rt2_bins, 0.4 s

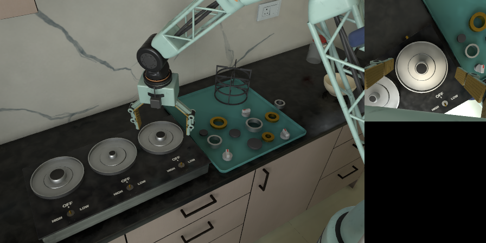R 676 355 971, 9 -8 -99, -64 -77 0, 176. Camera -103 714 1737, 66 -37 -65, -50 -87 -1

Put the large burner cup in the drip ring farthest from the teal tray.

0 118 65 140 131 132 159 63
